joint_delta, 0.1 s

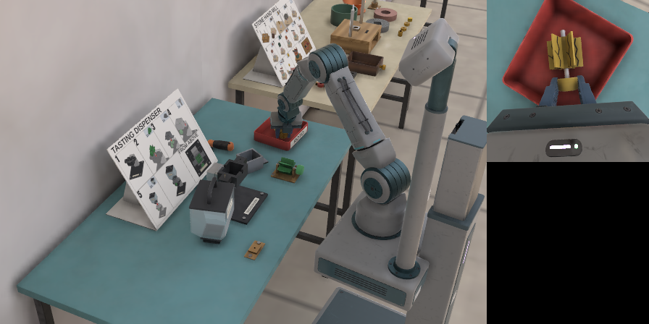R joints 16 38 -15 106 -4 14 -149, 564 -305 793, 27 -33 -90, -80 -60 -2, 32. Torso joints 418. Base. Camera -384 1509 2092, 43 -70 -57, -85 -53 0

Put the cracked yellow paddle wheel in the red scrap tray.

R500500500500500500500518 B500500500
